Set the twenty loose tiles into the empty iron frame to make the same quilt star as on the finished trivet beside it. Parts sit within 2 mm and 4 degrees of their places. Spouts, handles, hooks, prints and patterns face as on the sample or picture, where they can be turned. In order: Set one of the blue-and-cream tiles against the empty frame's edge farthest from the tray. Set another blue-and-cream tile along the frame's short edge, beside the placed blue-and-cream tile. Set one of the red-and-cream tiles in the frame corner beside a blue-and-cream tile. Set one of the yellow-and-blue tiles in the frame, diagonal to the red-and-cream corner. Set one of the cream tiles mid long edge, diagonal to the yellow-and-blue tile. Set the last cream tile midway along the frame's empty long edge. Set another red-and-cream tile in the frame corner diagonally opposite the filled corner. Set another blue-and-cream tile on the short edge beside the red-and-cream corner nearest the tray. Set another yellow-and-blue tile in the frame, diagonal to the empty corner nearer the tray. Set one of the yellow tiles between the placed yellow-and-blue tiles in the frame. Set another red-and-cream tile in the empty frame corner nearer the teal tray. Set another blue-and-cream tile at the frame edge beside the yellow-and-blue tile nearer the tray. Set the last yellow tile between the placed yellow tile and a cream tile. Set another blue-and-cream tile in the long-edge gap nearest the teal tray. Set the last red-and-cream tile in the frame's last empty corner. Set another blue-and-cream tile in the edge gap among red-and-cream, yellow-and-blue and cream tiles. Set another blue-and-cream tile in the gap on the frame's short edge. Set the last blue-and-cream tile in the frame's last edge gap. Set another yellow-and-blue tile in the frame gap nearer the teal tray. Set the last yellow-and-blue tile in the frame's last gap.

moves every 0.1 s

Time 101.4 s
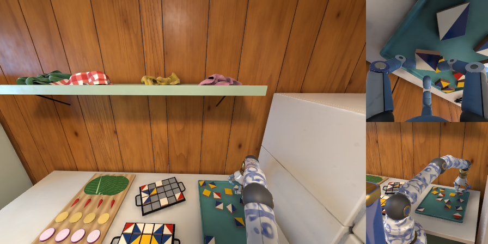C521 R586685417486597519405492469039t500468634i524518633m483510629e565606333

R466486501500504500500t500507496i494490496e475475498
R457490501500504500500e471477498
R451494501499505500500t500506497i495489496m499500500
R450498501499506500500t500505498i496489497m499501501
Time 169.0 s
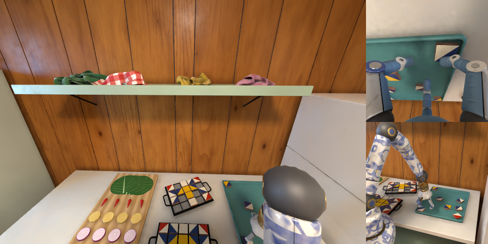C521 R588687349507597524418492557054t500464637i530517636m470518636e553559298

R500501500i496498494m504498494
R499501500i497498498m503498498
R497501500499500500500t500501499
R494501500498500499500t500502499
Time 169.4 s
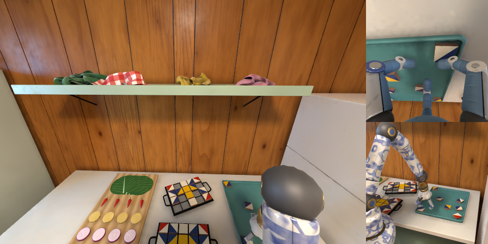C521 R587687349507597523418493557047t500467634i527515633m474515633e553559299

R492502500498500499500t500503499e486502506
R490502500497500499500t500500502i497498499m503498499e484502506
R489501501497500499500t500502500i494497497m505497497
R488500501497501498500t500499500i499500500m500500499
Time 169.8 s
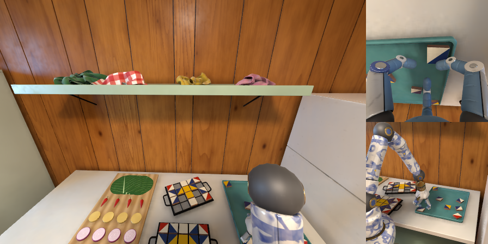C521 R583688349509598519418497557040t500469634i523513631m477513631e547560301

R488500500496501498500t500501499i502501501m498501501
R489501500496500499500t500501499
R492502500497500499500
R494501500
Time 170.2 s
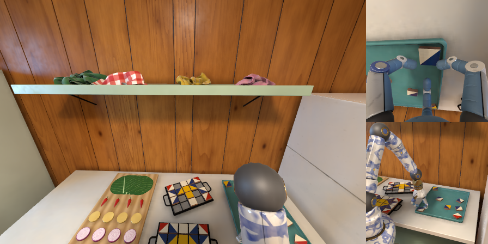C521 R579688349511598514418501558043t500470633i525515633m475515633e540561303

R495501500499500499500
R497501500
R498501500499500500500
hold
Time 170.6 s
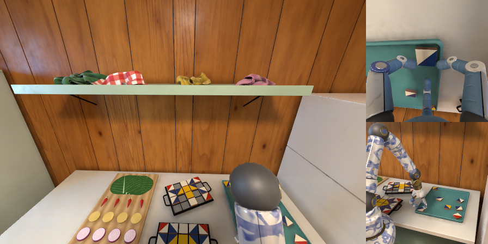C521 R577688349512598513418502558043t500470633i526515633m475515633e539561304

R500500500
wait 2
R500503500
R500506500
R501507501
